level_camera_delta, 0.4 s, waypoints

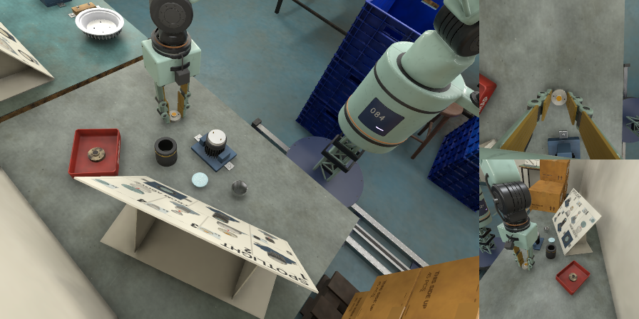R -83 652 547, 0 100 0, 81 0 59, 41. Base. Camera 678, 16 84 51, 98 -19 0

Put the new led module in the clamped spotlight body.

R501483499500502500461 B500500500
